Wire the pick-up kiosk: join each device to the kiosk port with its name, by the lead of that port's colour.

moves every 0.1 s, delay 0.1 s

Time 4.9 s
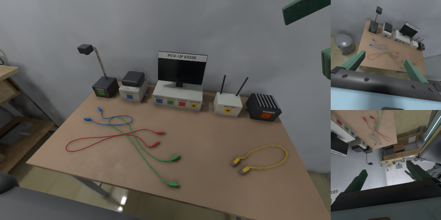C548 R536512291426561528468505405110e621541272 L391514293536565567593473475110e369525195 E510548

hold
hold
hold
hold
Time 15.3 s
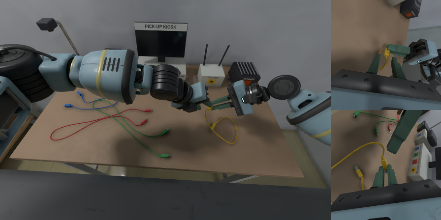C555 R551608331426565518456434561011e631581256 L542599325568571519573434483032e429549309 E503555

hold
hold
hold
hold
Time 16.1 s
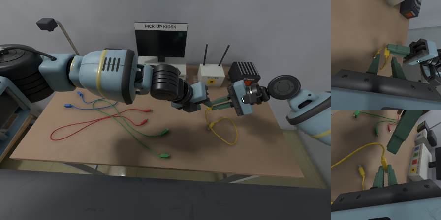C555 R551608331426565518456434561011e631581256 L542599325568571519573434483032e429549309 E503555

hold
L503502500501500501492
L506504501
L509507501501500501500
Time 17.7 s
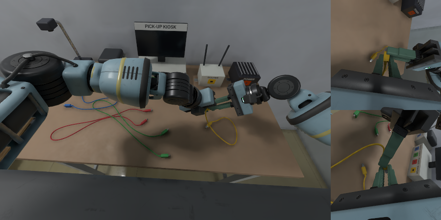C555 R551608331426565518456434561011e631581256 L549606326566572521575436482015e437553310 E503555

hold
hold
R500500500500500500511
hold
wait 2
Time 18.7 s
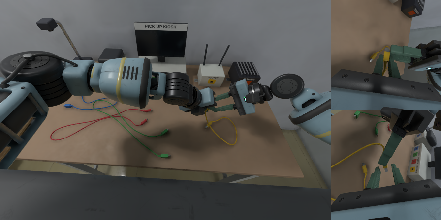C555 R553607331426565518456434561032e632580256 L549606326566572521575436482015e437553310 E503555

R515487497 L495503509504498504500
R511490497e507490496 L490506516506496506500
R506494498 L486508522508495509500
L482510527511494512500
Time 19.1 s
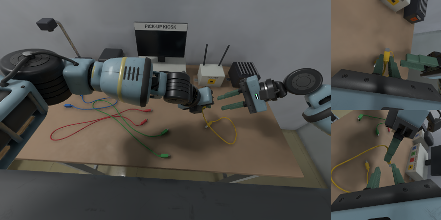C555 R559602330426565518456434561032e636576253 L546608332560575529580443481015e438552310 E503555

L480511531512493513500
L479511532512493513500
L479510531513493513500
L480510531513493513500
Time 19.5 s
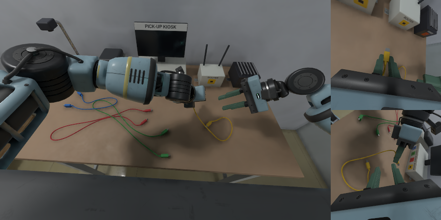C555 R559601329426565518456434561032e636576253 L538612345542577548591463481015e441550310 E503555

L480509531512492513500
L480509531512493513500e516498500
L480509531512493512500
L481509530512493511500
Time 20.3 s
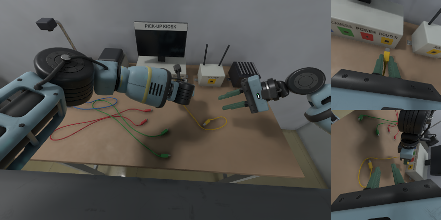C555 R559601329426565518456434561032e636576253 L523621370506565576600499493015e452552309 E503555

L499505508
L500502504
hold
hold
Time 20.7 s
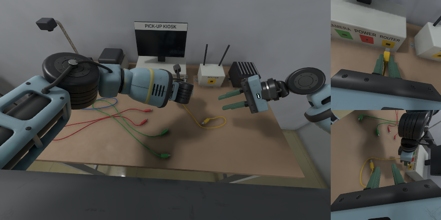C555 R559601329426565518456434561032e636576253 L523623373505564576600500493015e454554309 E503555

hold
hold
hold
hold
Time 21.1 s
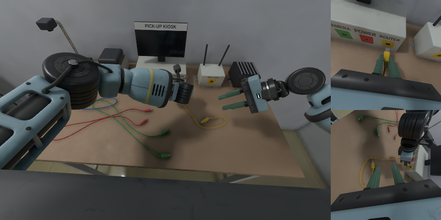C555 R559601329426565518456434561032e636576253 L523623373505564576600500493015e454554309 E503555

hold
hold
hold
hold
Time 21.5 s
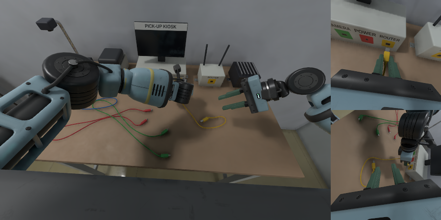C555 R559601329426565518456434561032e636576253 L523623373505564576600500493015e454554309 E503555

hold
hold
hold
hold
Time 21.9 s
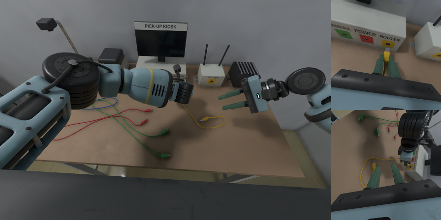C555 R559601329426565518456434561032e636576253 L523623373505564576600500493015e454554309 E503555

R498494500501498499500 L500501501
R496486499502494498500 L500501502
R492477498504490497500 L500500504
R490470497506487496500 L500500505500501500500
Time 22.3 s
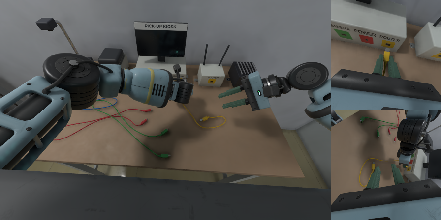C555 R557597329427566515451434557032e635575255 L523623374505564576600500494015e455555309 E503555

R489467496507485495500 L500500505
R490469497508484495500 L499500506
R492477498509485497500 L500500506
R495486499511486498500 L501500506
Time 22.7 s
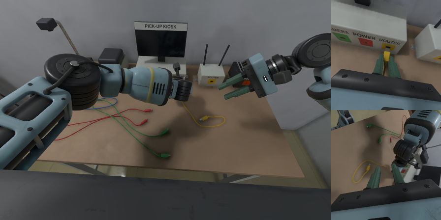C555 R553584328429570506436432536032e632571263 L523623377506565576600500493015e455555309 E503555

R498494499512487498500 L501500506
R500498500513487499500 L501499506
R500500500516484499500 L500500508
R500501501520480499500 L500500510
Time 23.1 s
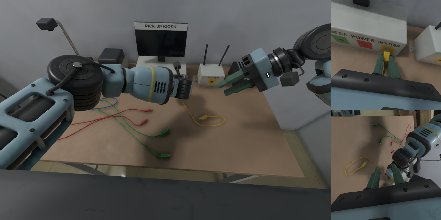C555 R552581328430571505430430509032e631571266 L523623379505565576600500493015e456556309 E503555

R500501501526474499500e499501500 L500500510
R500501501531469499500 L500501511
R501501502533467498500 L500501512
R501502502532468498500
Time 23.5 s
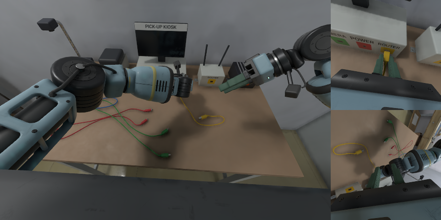C555 R552581328429571505434437460032e630572266 L523623380505565576600500493015e457556309 E503555

R501501502525475499500
R500501501516483499500
R500501501508491499500
hold
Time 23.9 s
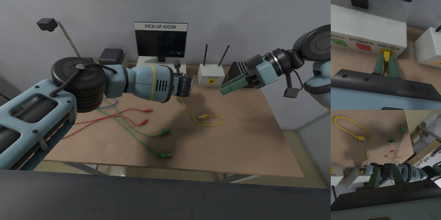C555 R552581328430571504457463418032e629574266 L523623381505565576600500493015e458556308 E503555

hold
hold
hold
R501501503
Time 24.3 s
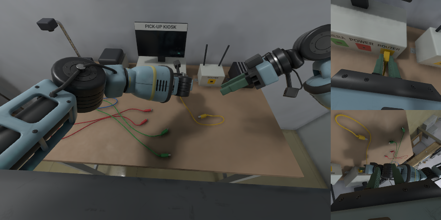C555 R552581328430571504458464417032e629574267 L523623381505565576600500493015e458556308 E503555

hold
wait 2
L500501504
L500500501501500500510
hold
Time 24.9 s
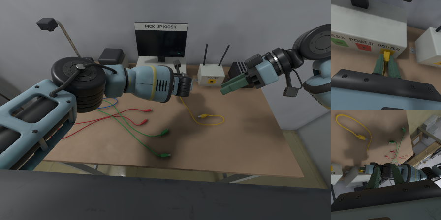C555 R552581328430571504458463417032e629574267 L523623381505565576600500493015e457556308 E503555

hold
hold
R501501499 L500499499
R504505496501499500500 L500495498
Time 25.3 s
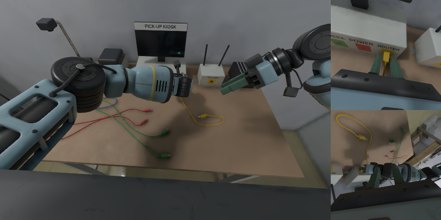C555 R552581328430571504458463417032e629574266 L523623381505565576600500493025e457556308 E503555

R508510490503498500500 L500490496
R513517482505496500500 L501485490499501499500e492484503
R519524475506493500500 L503482484497502499500
R522527471508492500500 L507485476493503498500
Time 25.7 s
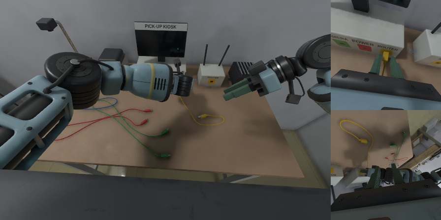C555 R555585325430571505460466415032e632575260 L523620379506565576600500493025e455553309 E503555

R522527471509491499500 L512491468490504496500
R517522477510490499500 L517498461487506495500
R512515484511489500500 L520505456484507495500
R506508492512487499500 L521507454483507494500
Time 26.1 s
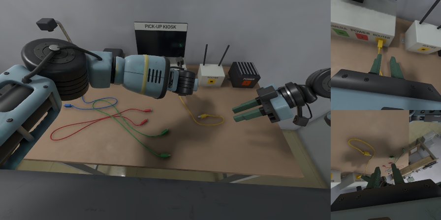C555 R564597312430571505473480406032e640575244 L528615365515574565599493486025e451548310 E503555

R502503498514485499500 L522507453483508494500
R500501500518482499500e500500500 L521507453483508494500e499503500
R500500500522478499500 L521507453483507494500
R501500500528472498500 L520505456484505494500
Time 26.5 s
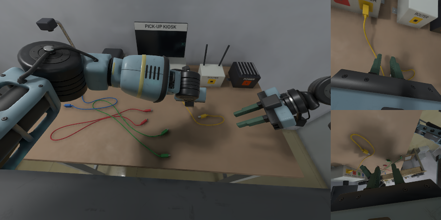C555 R566599310429571505495502400032e641575241 L537618344528586543596480478025e449549310 E503555

R500500500533468498500 L516504462485503494500
R500500500536465498500 L512503473487498494500
R500500500537463498500 L507502484490492495500
R500500500537463498500 L504501492491486496500
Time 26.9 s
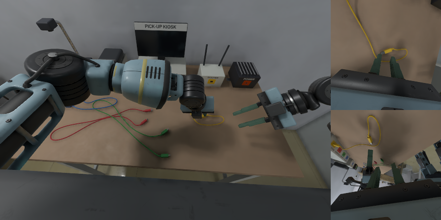C555 R566599310430571505540545420032e640577241 L544619328537590522592467481025e449553310 E503555

R500500500537463498500 L501500497491481495500
R500500500537464498500e498504501 L500500500490475494500e499505499
R500500500534466498500 L500501500487468493500
R500500500528472498500 L501500500484462492500
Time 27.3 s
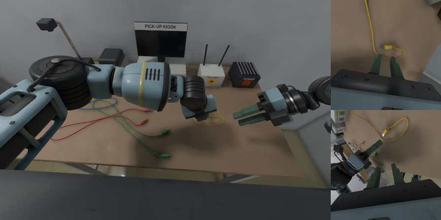C555 R566599310430571505570570486032e639580241 L545620326538591519591459513025e449556309 E503555

R500500500520480499500 L500501500482456491519
R500500500511489500500 L500500500481453490500e499514497
R500500500505495500500 L500500500481452490500
L500500500481452490500
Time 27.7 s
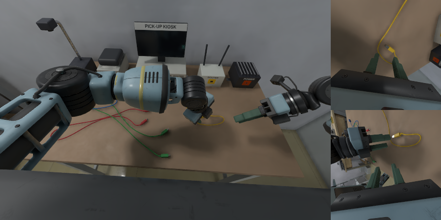C555 R566599309430571505568566530032e638581241 L545620326538591519557461573044e448562308 E503555

L500501499481453490500e499515496
R500500500500500500500 L500500500482455490500
L500500500484459491500
L500501499487469493500
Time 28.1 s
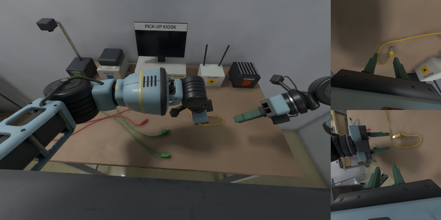C555 R566599310430571505568566533032e638581241 L545620326538591519489484598044e448569306 E503555

L501500499491479495500
L500500500495489497500
L500500500499496499500
hold
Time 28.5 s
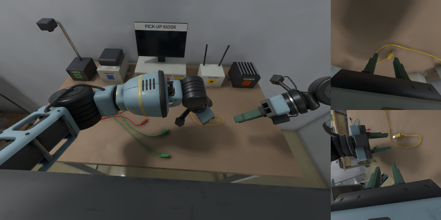C555 R566599310430571505568566533032e638581241 L545620326538591519455500589044e448573305 E503555

hold
L500500500
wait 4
R499499499
hold
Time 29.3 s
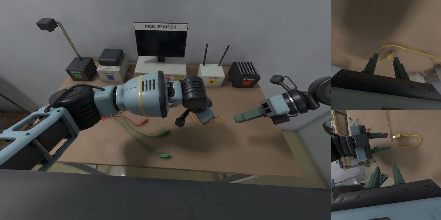C555 R566599310430571505568566533032e638581241 L545620326538591519455500589044e448573305 E503555

hold
hold
L500502503500502500479
L499505505499504500500
L499508508499507500500e499498501
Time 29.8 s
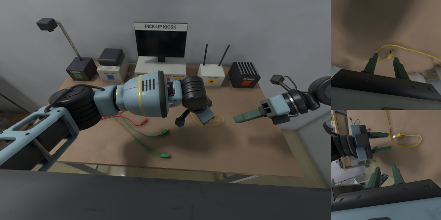C555 R566599309430571505568566533032e638581241 L545620326538591519456500590044e448573305 E503555

L499511511500510500500
L500512511500509500500
L501512509500507500500
L503511506500504500500
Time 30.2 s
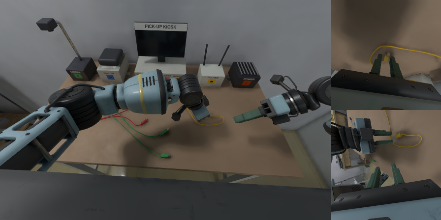C555 R566599309430571505568566533032e638581241 L545624330540591513467500594023e448573305 E503555

L503510503500502500500
L503508501
L502506501
hold
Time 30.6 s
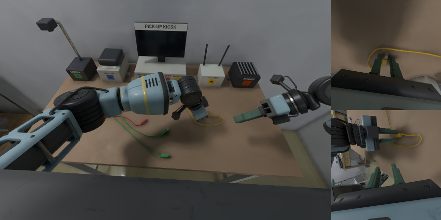C555 R566599309430571505568566533032e638581241 L546629332540591512471501596023e450575304 E503555

L501501500
L501501500500500500477
hold
hold
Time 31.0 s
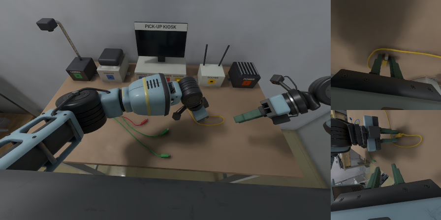C555 R566599309430571505568566533032e638581241 L547630332540591512471500596022e451575304 E503555

hold
hold
hold
L500494500
L499488500
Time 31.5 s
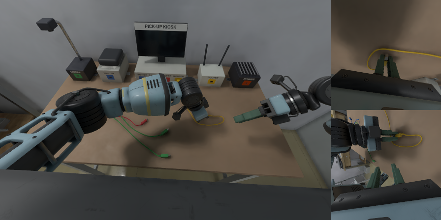C555 R566599309430571505568566533032e638581241 L547630332540591512471500596011e451575304 E503555

L498483500501501499500
L497481500503504498500
L495482501506507496500
L493486501508509494500
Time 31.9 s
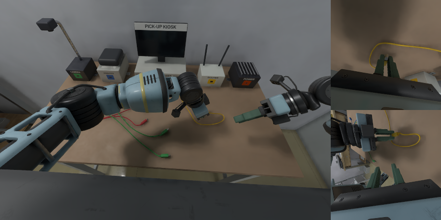C555 R566599309430571505568566533032e638581241 L546624332542590512473499596011e448573305 E503555

R498500501 L491490501509512492500
R495500503 L490493500510513491500
R486500509 L490493500510513491500e472502498
R477500515 L490493500511513492500
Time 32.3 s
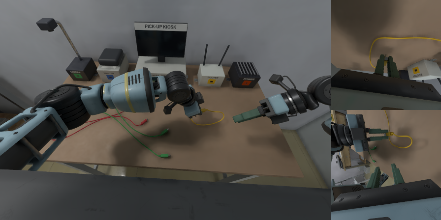C555 R565599310429571505568566533032e637582242 L543618333552584516487489599011e438574305 E503555

R467500522 L489493501511513491500
R460500527 L489494500510514491500
R458499528 L489493500510513491500
R462499525 L490493499511513491500
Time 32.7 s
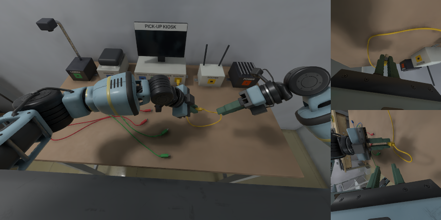C555 R552599319429571504568566532032e628587255 L537615333568572517506471596011e426575303 E503555

R471500519 L489493499511513491500
R480500513 L489493499511513492500
R489500507 L489493499511513492500
R496500503 L490493498510514491500
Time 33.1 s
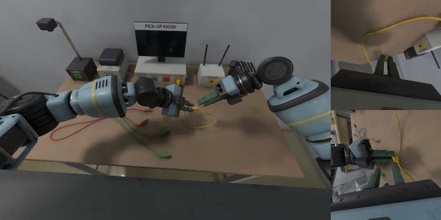C555 R538599328430571504568566532032e617590267 L533612332579559513519454587011e416575300 E503555

L490494498510513492500
L490494499510511493500
L492495499508509494500
L495497500505506496500
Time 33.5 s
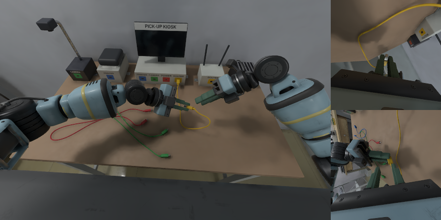C555 R537599329429571504568566532032e616590268 L528609332588548506528439574011e410578297 E503555

L498499499502503498500
hold
hold
L500500500501501500500
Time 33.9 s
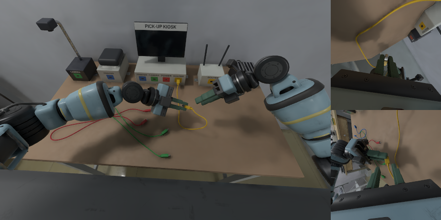C555 R537599329429571505568566532032e616590268 L527608332590544503530435570011e409580295 E503555

hold
L500500500500500500500
hold
hold
R498503500500500500492
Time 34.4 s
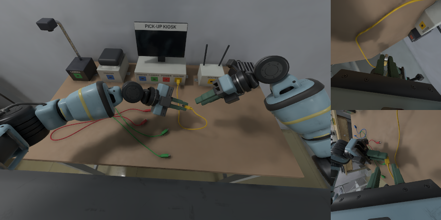C555 R537599329429571505568566532032e616590268 L527608332590544502530434569011e409581295 E503555

R495508500
R491513501
R489515501
R488514501
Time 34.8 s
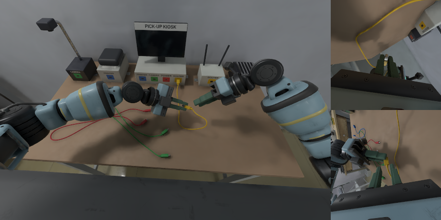C555 R535602329430571504568566532024e615591268 L527608332590544502530434569011e409581295 E503555

R489513501
R492510501
R494507500
R496504500
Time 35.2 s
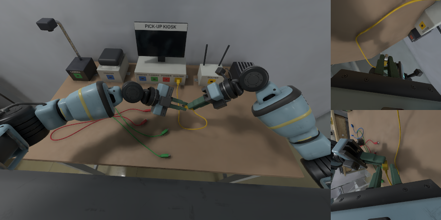C555 R531608329430571504568566532024e612594268 L527608332590544502530434569011e409581295 E503555

R498502500
hold
R500500500499501500476
hold
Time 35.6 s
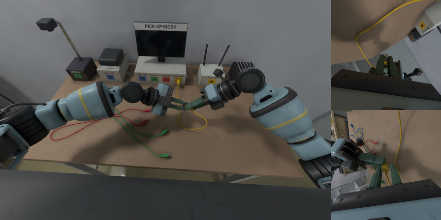C555 R530609329430571504568566532024e611594268 L527608332590544502530434569011e409581295 E503555

R500500500500500500500
hold
hold
hold
